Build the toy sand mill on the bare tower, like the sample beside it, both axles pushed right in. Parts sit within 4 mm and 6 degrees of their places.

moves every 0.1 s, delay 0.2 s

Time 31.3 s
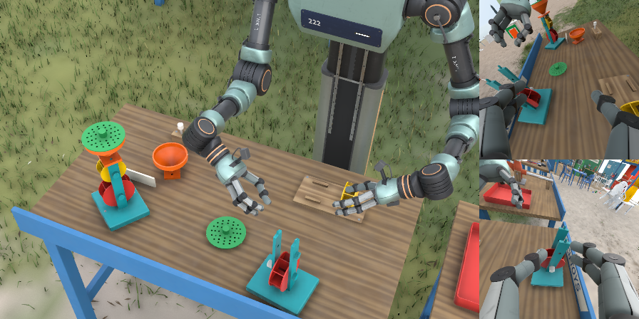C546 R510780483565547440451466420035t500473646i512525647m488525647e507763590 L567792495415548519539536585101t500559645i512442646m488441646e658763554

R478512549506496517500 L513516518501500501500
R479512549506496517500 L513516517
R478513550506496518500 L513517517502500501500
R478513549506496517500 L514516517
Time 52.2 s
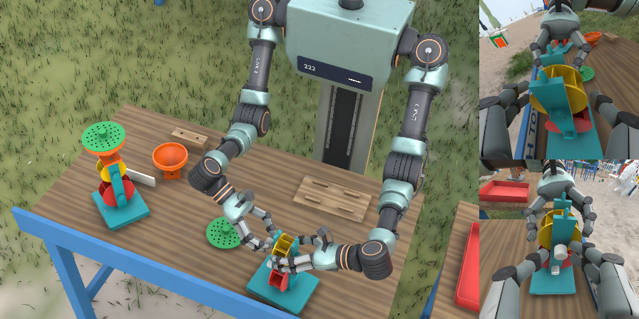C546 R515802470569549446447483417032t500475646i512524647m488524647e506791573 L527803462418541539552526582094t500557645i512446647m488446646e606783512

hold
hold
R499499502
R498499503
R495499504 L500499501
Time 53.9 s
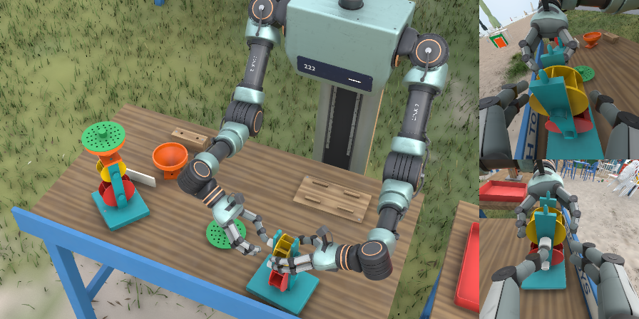C546 R509801466569549447447483417032t500475645i512524647m488524647e501786569 L527803462418541539552526582093t500556645i512446647m488446647e606783512

hold
hold
R501498503t500491500i500508500m500508500 L504497500t500508500i500492500m500492500
R501497507t500480500i500516500m500516500 L507496498m500491500
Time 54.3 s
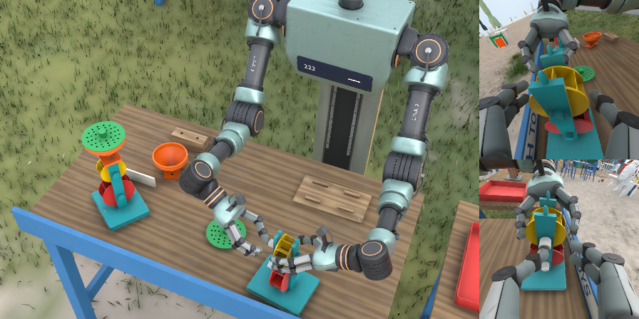C546 R510800466569549447447483417032t500475645i512524647m488524647e501786569 L527803462418541539552526582093t500556645i512446647m488446647e606783512

R501495513t500474499i500523499m500524499 L513493495i500493500
R501492519t500474499i500527499m500527499 L518490494m500497500
R502490525t500475500i500527500m500527500 L521488493
R503490528t500474500i500527500m500527500 L520489493
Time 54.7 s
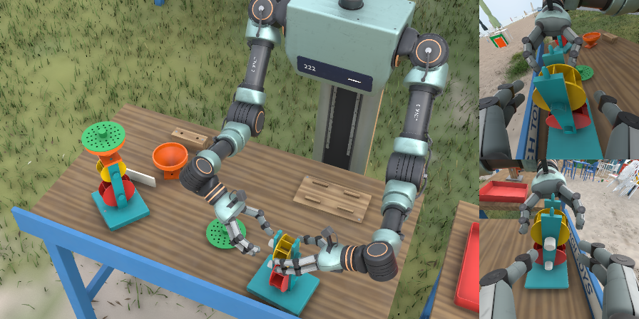C546 R510799470569549446447483417078t500451645i512545647m488546647e502789572 L532801459417541539552526582109t500564645i512438647m488437647e609783511

R503492523i500516500m500517500 L515491494
R502494516t500491500i500511499m500511499 L510495497
R501496508t500497500 L505497499
hold
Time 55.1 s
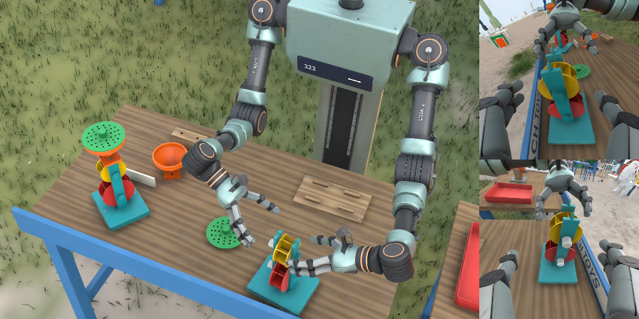C546 R511796479569549446447483417126t500425645i512571647m488572647e504794578 L538798456418541539552526582110t500564645i512438647m488437647e613781509

R500499501
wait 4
L499499502
hold
hold
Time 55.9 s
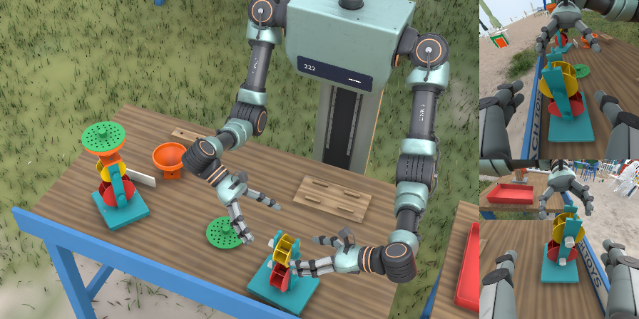C546 R511796480569549446447483417126t500424646i512574646m488574646e504794578 L539798456418541539552526582110t500564645i512438647m488437647e613781509

hold
R500498501 L500498501
R500494501e499495498 L500495501e499495499
R500489501e499489499 L500490501e499489499
R500484502e500484499 L501484502e499483499
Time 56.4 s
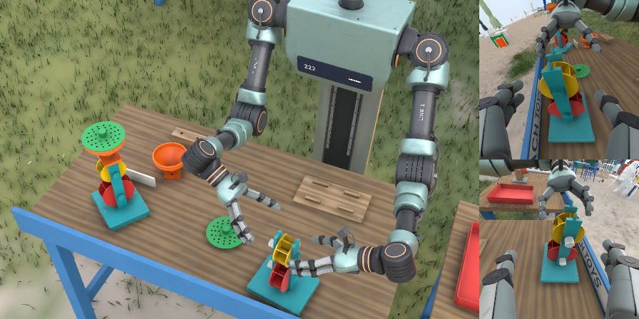C546 R511795480569549447447483417126t500424646i512574646m488574646e504794578 L538798456418541539552526582110t500564645i512438647m488437647e613781509

R500480502e500479499 L501479502e499479499
R500476502e499477498 L501476502e499477499
R500472501e499475497 L500472501e499476498
R500474501e499477497 L500473501e499476498
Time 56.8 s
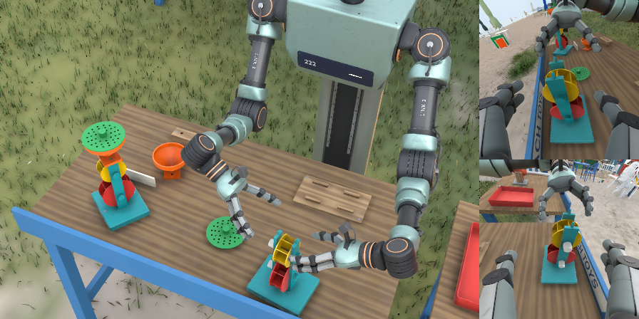C546 R511788480569549446447483417126t500424646i512574646m488574646e504786578 L538791456417541539552526582110t500564645i512438647m488437647e613773509

R501476501e499477498 L500476501e499477499
R501478501e500478499 L500478501e499477499
R500478501e499477498 L500478502e499477499
R500479501e499477499 L500478502e499477499
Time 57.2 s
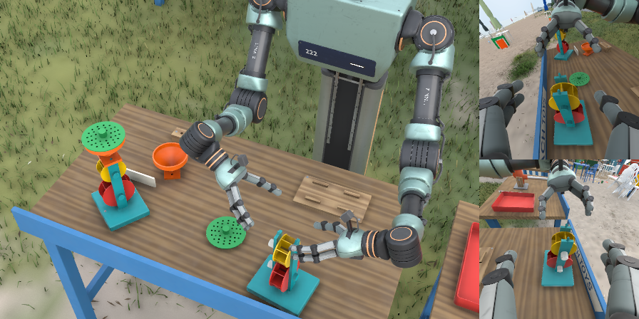C546 R511778480569549446447483417126t500424646i512574646m488574646e504777578 L538780456417541539552526582110t500564645i512438647m488437647e613764508

R500477502e499477499 L500477502e499476499
R500478502e499477499 L500478501e499476499
R500477501e499477498 L500477501e499477499
R500478501e499478498 L500478502e499478499
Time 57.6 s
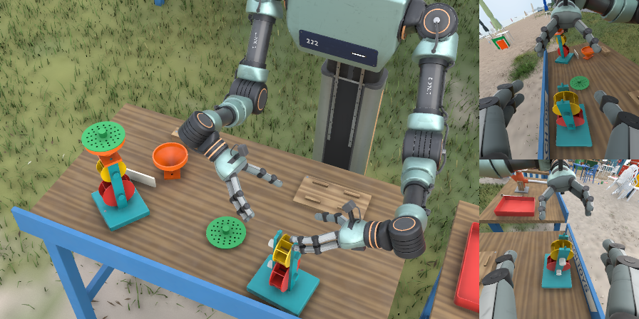C546 R511769480569549446447483417126t500424646i512574646m488574646e504768578 L538772456417541539552526582110t500564645i512438647m488437647e613755508

R500478501e499478499 L500478502e499477499
R500478502e499478499 L500478502e499477499
R500478502e499477499 L500478501e499477499
R500477501e499477498 L500477501e499477499
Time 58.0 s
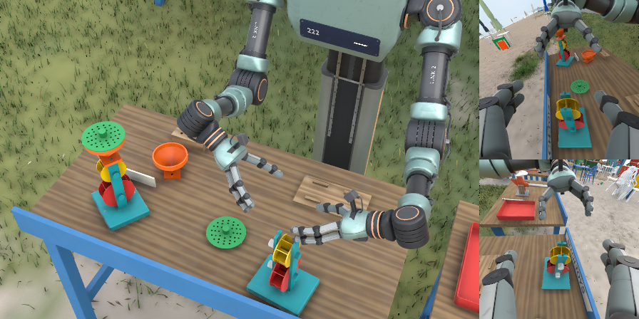C546 R511761479569549446447483417126t500424646i512574646m488574646e504760578 L538763456418541539552526582110t500564645i512438647m488437647e613747508

R500480501e499478499 L500479502e499478499
R500479501e500478499 L500479502e499478499
R501479502e500478499 L500479502e499477499
R500477502e499477499 L501477501e499476499
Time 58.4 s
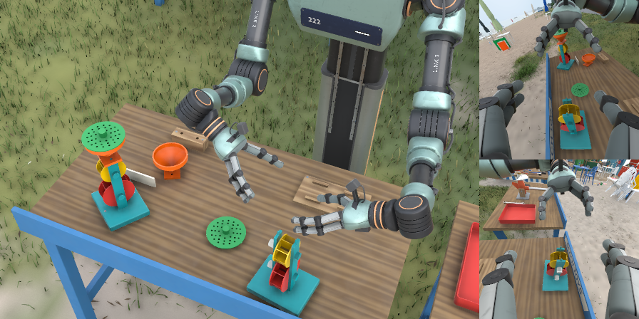C546 R511752479569549447447483417126t500424646i512574646m488574646e504751578 L538754456417541539552526582110t500564645i512438647m488437647e613738509

R500477502e499477498 L501476501e499476498
R500478501e499477498 L500477501e499477499
R500478501e499478498 L500478502e499477499
R500479501e499478499 L500479502e499477499
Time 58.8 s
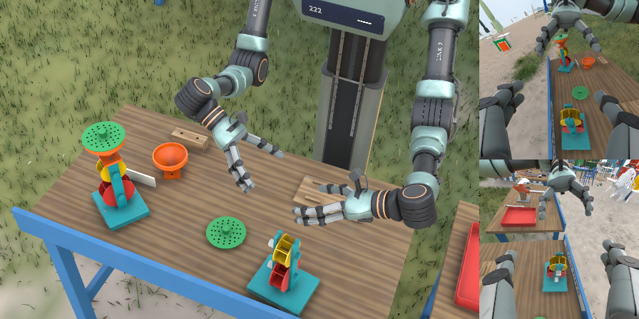C546 R511743480569549447447483417126t500424646i512574646m488574646e504742578 L538745456417541539552526582110t500564645i512438647m488437647e613729508

R500482502e500478500 L500482502e499478499
R501487502e500481500 L500487502e498480499
R500492502e500488500 L500492502e499487499
R500496501
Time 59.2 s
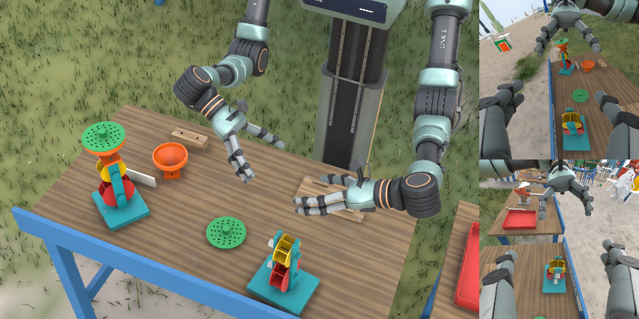C546 R511735480569549447447483417126t500424646i512574646m488574646e504734578 L538738456417541539552526582110t500564645i512438647m488437647e613721509

hold
hold
hold
hold
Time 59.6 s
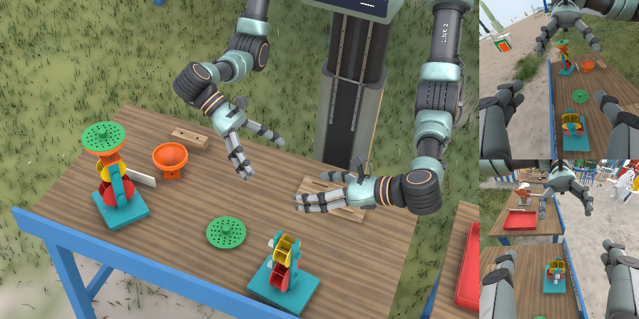C546 R511734479569549447447483417126t500424646i512574646m488574646e504733578 L538737456418541539552526582110t500564645i512438647m488437647e613720509

B500500503
B500498513
B500496530
B500493547
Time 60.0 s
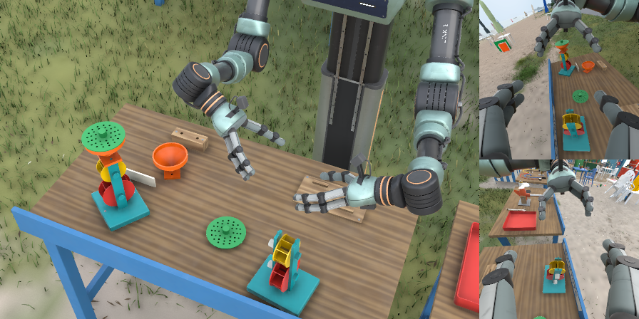C546 R512734479569549447448483416126t500424646i512574646m488574646e504733577 L539737456417541539551526582110t500564645i512438647m488437647e614720509

B500492560
B500490568
B500490570
L500498502 B501491565
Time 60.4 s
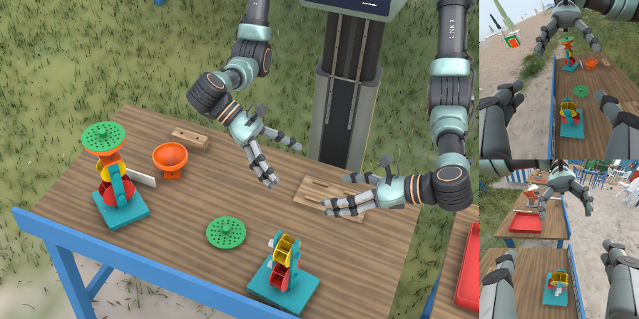C546 R529734472576549457460483410126t500424646i512574646m488574646e508733567 L559737453413541527539526588110t500564645i512438647m488437647e627720517

B501493555
B500495541
B500497524
hold
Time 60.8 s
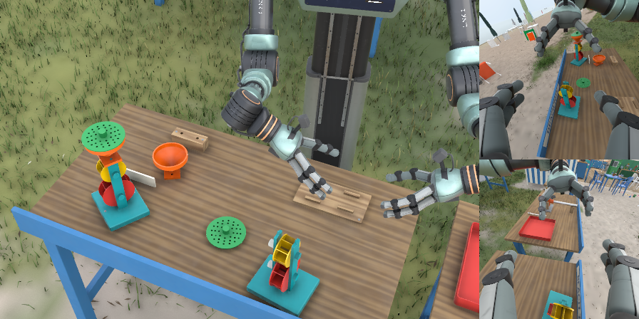C546 R551734467582549471477483404126t500424646i512574646m488574646e513733557 L584737453409541511523526594110t500564645i512438647m488437647e639720527

hold
hold
hold
R500499502
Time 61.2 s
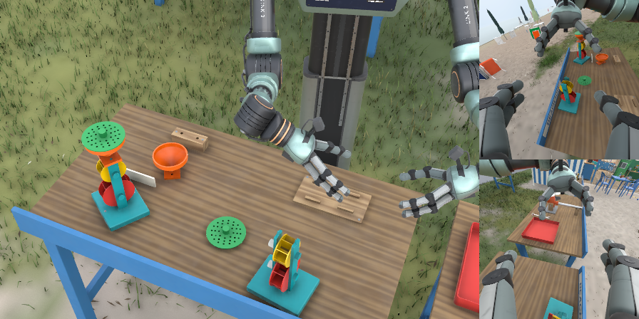C546 R554734466583549473479483404126t500424646i512574646m488574646e514733556 L588737453409541509521526594110t500564645i512438647m488437647e640720528

hold
hold
hold
R495503506500501500500 L498501503
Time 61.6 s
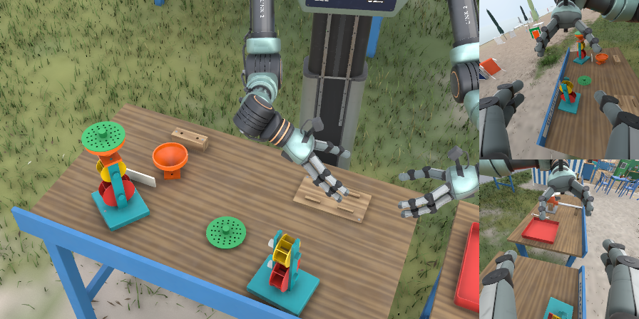C546 R554734466583549473479483404126t500424646i512574646m488574646e514733556 L588737453409541509521526594110t500564645i512438647m488437647e640720528

R490507513501502501500 L495505505499499501500
R481515524503504502500 L491511509497497502500
R473520532504506503500 L489515512496496503500
R469524538504507504500 L488518513496496504500
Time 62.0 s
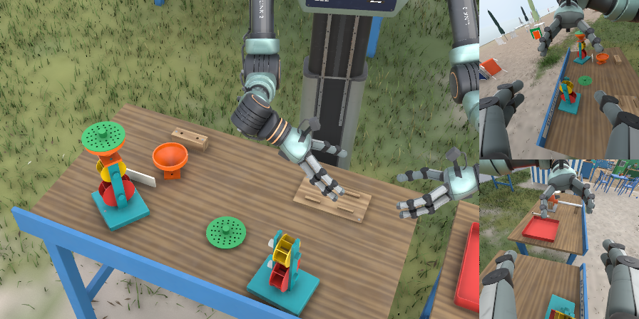C546 R550738471581551472476484404126t500424646i512574646m488574646e511737562 L586739455408540507519528594110t500564645i512438647m488437647e640723531

R468525539504507504500 L487519513496496504500
R467527539505507504500 L486520513495496504500
R468527538505507504500 L486519512495496503500
R468527538504507504500 L487520512496496503500
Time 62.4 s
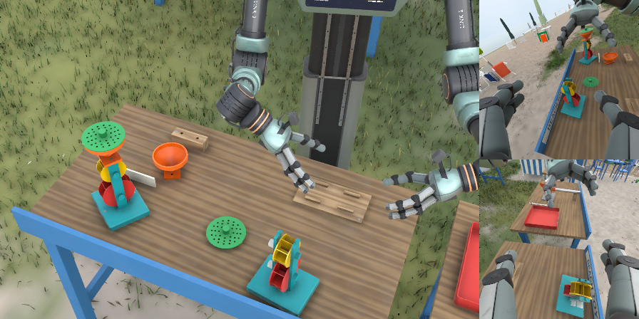C546 R537748486575557467467489406126t500424646i512574646m488574646e502744579 L581747460406535499512534593110t500564645i512438647m488437647e639731540

R467527539504507504500 L487520512496495504500
R468526539505507504500 L487520513495495504500
R468526538505507504500 L487520513495496504500
R468527539504507504500 L487520513496496504500
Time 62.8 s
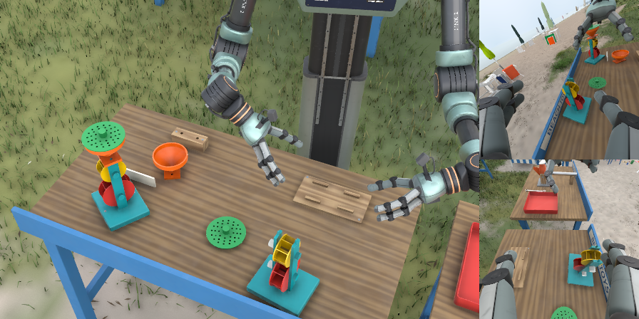C546 R524760502568563463458493410126t500424646i512574646m488574646e487745600 L575756464405530491504541591110t500564645i512438647m488437647e636738549

R468526538504507504500 L487520512496496504500
R467527538504508504500 L487521512496496504500
R466525537504507503500 L488520512496496503500
R464524536504506503500 L488520512496495503500
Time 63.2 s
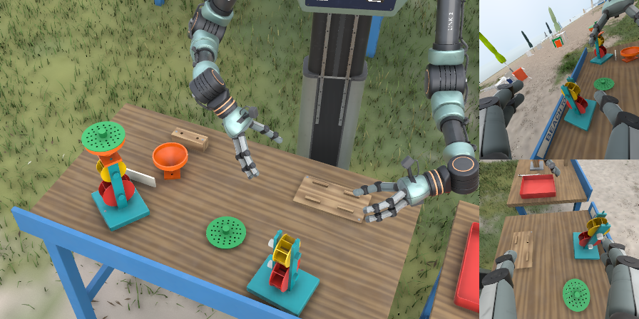C546 R510771517560569460449495414126t500424646i512574646m488574646e469735620 L570764468404523484496546589110t500564645i512438647m488437647e633742557

R461523535504506504500 L488520512495495504500
R460522533504506504500 L487520512495496504500
R460521533504506503500 L488520512496496504500
R461521533503506503500 L488520512496496503500
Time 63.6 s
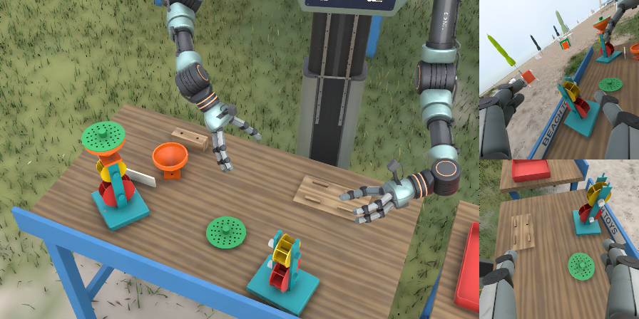C546 R494782532553574460442498419126t500424646i512574646m488574646e452715630 L564773473404517477488551585110t500564645i512438647m488437647e629745564

R461521533503506503500 L489518511496496503500
R462521533503506504500 L492513508497497503500
R461521533504506504500 L496508506498498502500
R461521533504506503500 L499503503
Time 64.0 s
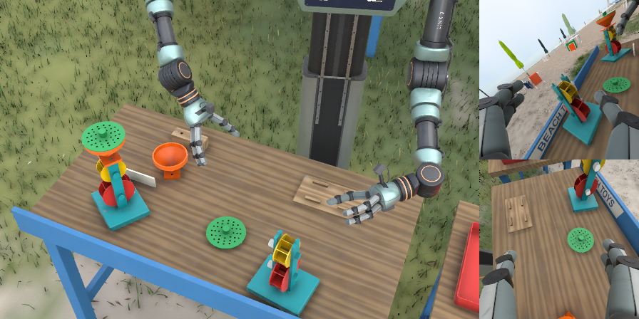C546 R478791545547578459435499424126t500424646i512574646m488574646e440694630 L559780477405511471481555582110t500564645i512438647m488437647e626746568

R461521533504506503500
R461521533504506503500
R461521534504507504500
R462520533503506504500
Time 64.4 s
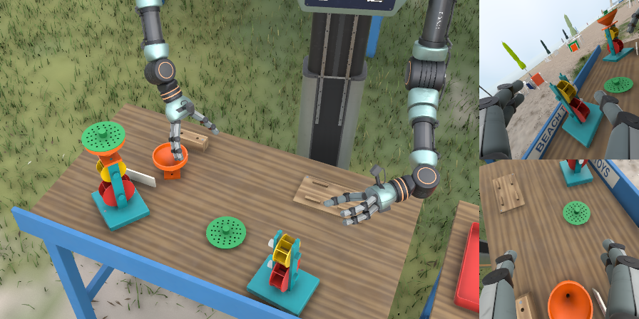C546 R461801559539583460429500430126t500424646i512574646m488574646e438687628 L559781478405510470480555581110t500564645i512438647m488437647e625746568

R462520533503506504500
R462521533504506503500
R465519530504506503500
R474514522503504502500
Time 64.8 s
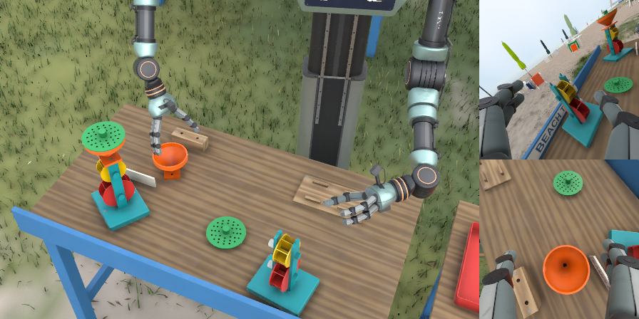C546 R444810572532586461423500437126t500424646i512574646m488574646e441692634 L559781478405510470481555581110t500564645i512438647m488437647e625746568

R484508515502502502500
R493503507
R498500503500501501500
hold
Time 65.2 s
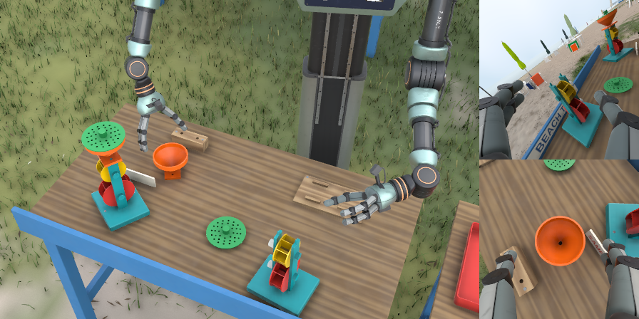C546 R436814579529588463420500440126t500424646i512574646m488574646e444696637 L559781478405510470481555581110t500564645i512438647m488437647e625746568

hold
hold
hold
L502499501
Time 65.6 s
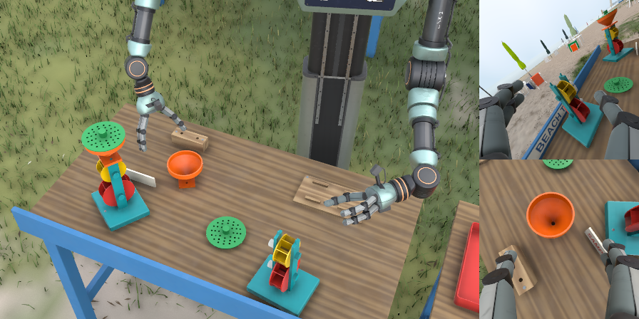C546 R436814579528588462420500440126t500424646i512574646m488574646e444696637 L559781478405510470481555581110t500564645i512438647m488437647e625746568

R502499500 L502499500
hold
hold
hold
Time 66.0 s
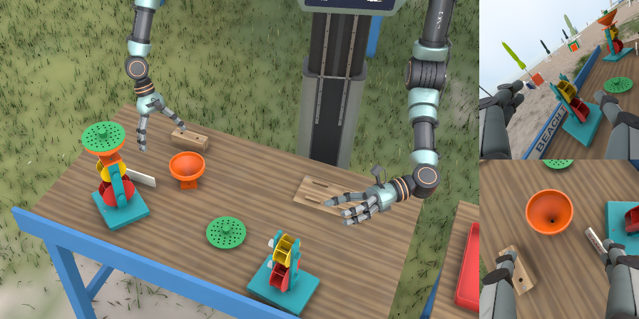C546 R436814579528588462420500440126t500424646i512574646m488574646e444696637 L559781477405510470481555581110t500564645i512438647m488437647e625746568

R507498496 L502499501
R515498490
R526499482
R533499476 L502500500
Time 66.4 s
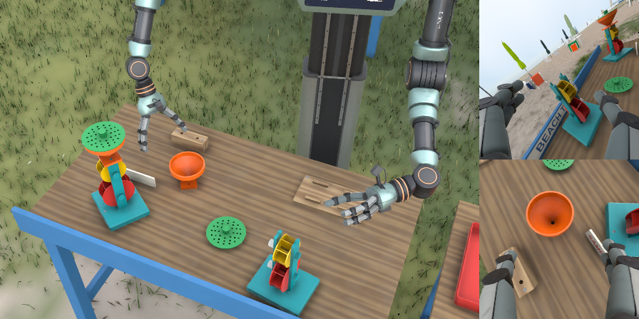C546 R439814577528588462420500440126t500424646i512574646m488574646e444696637 L559781477405511470481555581110t500564645i512438647m488437647e625746568

R530499479
R521498485
R511499494
hold
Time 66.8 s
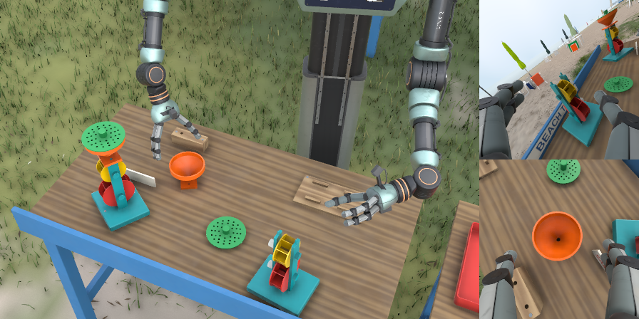C546 R450814568528588462420500440126t500424646i512574646m488574646e446700638 L559782477405510470480555581110t500564645i512438647m488437647e626746568

hold
hold
R502501500t500502500i500499500m500499500
R503504499t500505501i500496501m500496501
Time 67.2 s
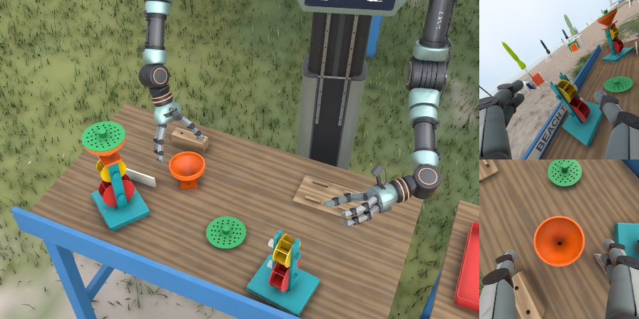C546 R451814568528588462420500440126t500424646i512574646m488574646e447701638 L559782477405510470481555581110t500564645i512438647m488437647e626746568

R504510497t500503500i500498500m500498500
R505514495500499500500t500504501i500496501m500496501
R507516494t500499500i500501500m500501500
R507517494t500499500i500501500m500501500
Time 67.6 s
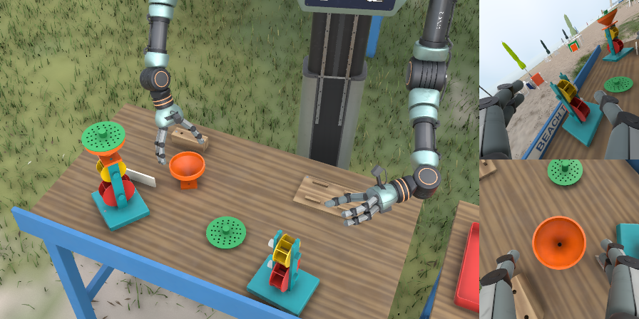C546 R452818566528588462420500440125t500429646i512571647m488571647e451708639 L559782477405510470481555581110t500564645i512438647m488437647e626746568

R507517493t500498499
R507516493
R505511496
R504507498
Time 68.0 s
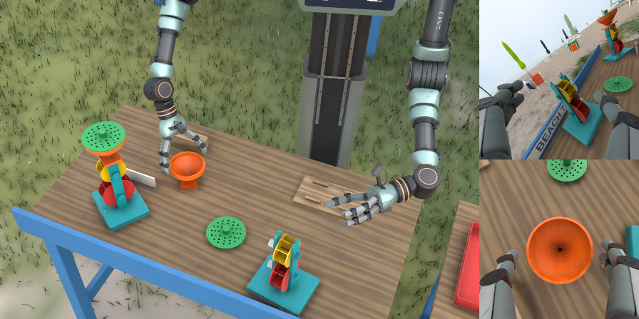C546 R454826563529588462420500440126t500427646i512572647m488572647e458718638 L559782477405511470481555581110t500564645i512438647m488437647e625746568

L501499501
hold
hold
R501499501
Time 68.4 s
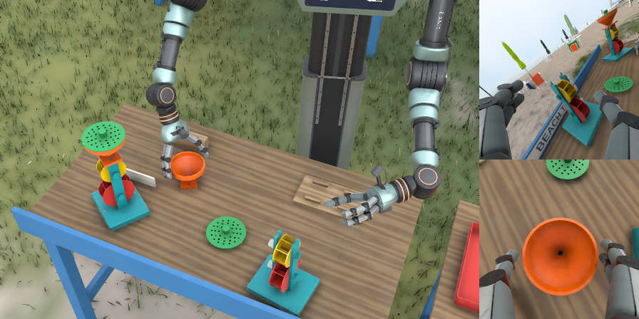C546 R455828562529588462420500440124t500430646i512570647m488570647e460721637 L559782477405510470481555581110t500564645i512438647m488437647e625746568

Rt500505500i500497500m500497500
Ri500496500m500496500
Rt500505500
Rt500503500i500496500m500496500
Rt500503500i500496500m500496500
hold
Rt500502499i500497499m500497499
Rt500502499i500497499m500497499
Rt500503500i500496500m500496500
Rt500504500i500495500m500495500
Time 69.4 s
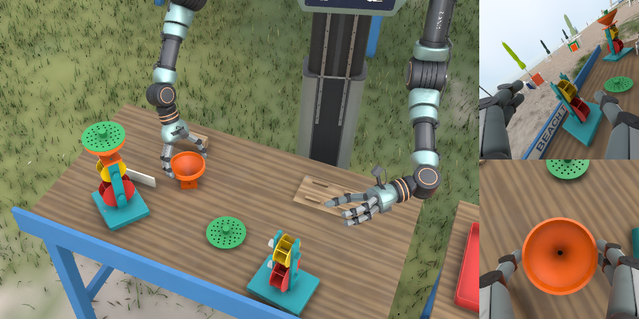C546 R455828562529588462420500440110t500436645i512562647m488562647e460721637 L559782477405510470481555581110t500564645i512438647m488437647e625746568

Rt500499500i500495500m500499500
Rt500502501i500498500m500498500
Rt500507502i500497501m500495501
Rt500513503i500494502m500491502
Rt500513502i500492502
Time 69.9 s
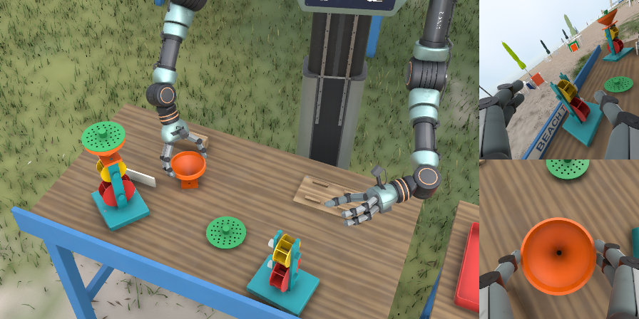C546 R455828562529588462420500440108t500435645i512560646m488561646e460721637 L559782477405510470481555581110t500564645i512438647m488437647e626746568

R500494501t500513501i500490501m500489501
R500487500
R502477498
R505469494500499500500
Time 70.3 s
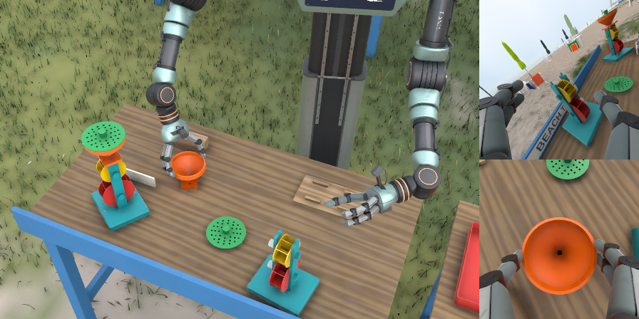C546 R455827562529588463420500440105t500438646i512560647m488560647e459719638 L559782477405510470481555581110t500564645i512438647m488437647e625746568

R513466485500496500500
R520468475500493500500
R526472466500491500500
R529472460499490500500
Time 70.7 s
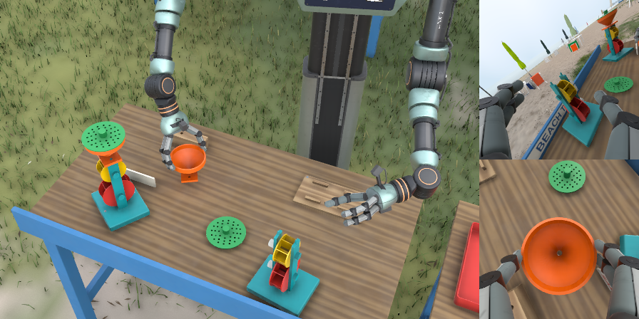C546 R458815558530588464422500437105t500438645i512559647m488560647e451710637 L559782477405510470481555581110t500564645i512438647m488437647e625746568

R530473460499490500500
R530473460500489500500
R530473460500489500500
R530473459500489500500
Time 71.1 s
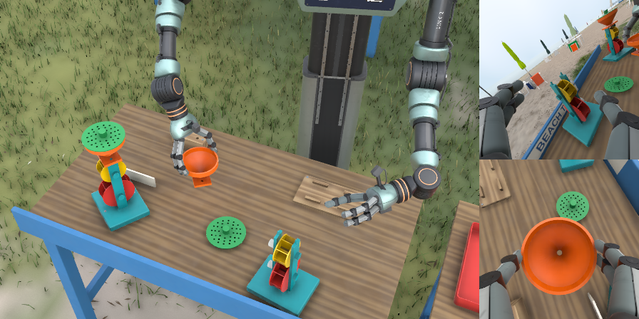C546 R469804542534588468432500427105t500438645i512559647m488560647e454717630 L559782477405510470480555581110t500564645i512438647m488437647e625746568

R531473459500490500500
R531473459500490500500
R531473459500490500500
R531473459500489500500
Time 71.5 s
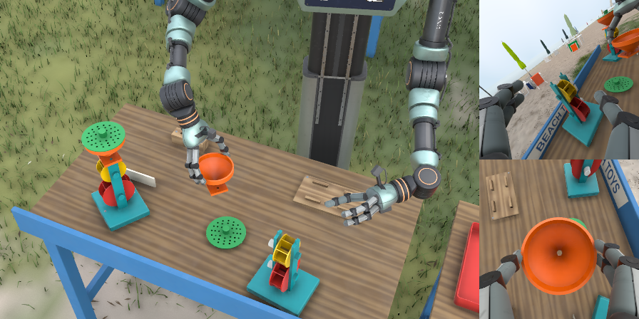C546 R481794525539588474444500417105t500438645i512559647m488560647e463731617 L559782477405511470481555581110t500564645i512438647m488437647e625746568

R530473460500489500500
R530473460500489500500
R530473460500490500500
R530473460500490500500
